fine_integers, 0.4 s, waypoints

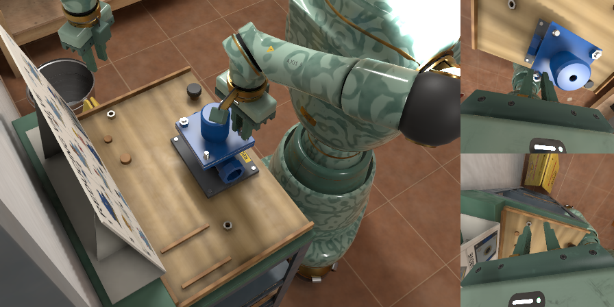R 565 -271 146, -1 -1 -100, -87 -49 1, 27. L 405 48 156, 0 0 -100, 15 -99 0, 16. Base. Camera 742 456 898, -33 -42 -84, -83 55 4
56482,-27111,14646,27059,-15730,-40,2658,40511,4798,15649,-31299,-2388,40,1641,0,0,0

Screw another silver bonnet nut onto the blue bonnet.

56455,-27097,14718,27116,-15700,-38,2658,39236,4683,14849,-31305,-2367,41,0,-21,-18,4
